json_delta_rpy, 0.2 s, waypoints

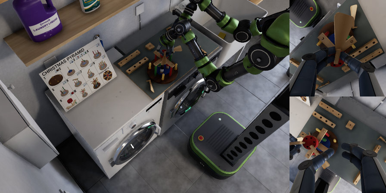R 645 112 1144, 33 26 -91, 62 -79 0, 17, tips 0 -17 145, 12 16 146, -12 16 146. L 581 253 1089, 3 -1 -100, 71 71 1, 5, tips 0 11 144, 12 -10 146, -12 -12 146. Base. Camera -33 1015 2198, 37 -36 -86, -68 -73 1

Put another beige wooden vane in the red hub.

{"right": {"position": {"x": -0.4, "y": 0.0, "z": 0.1}, "thumb": {"thumb_x": 0.0, "thumb_y": -0.1, "thumb_z": 0.1}, "index": {"index_x": 0.0, "index_y": 0.1, "index_z": 0.0}, "middle": {"middle_x": 0.0, "middle_y": 0.1, "middle_z": 0.0}}, "left": {"position": {"x": -0.3, "y": 0.6, "z": -6.9}, "grip": 0.00, "thumb": {"thumb_x": 0.0, "thumb_y": -10.6, "thumb_z": -4.5}, "index": {"index_x": 0.0, "index_y": 10.0, "index_z": -4.1}, "middle": {"middle_x": 0.0, "middle_y": 11.1, "middle_z": -4.2}}, "base": {"forward": -0.1, "left": 0.0, "turn_left": 0.0}}
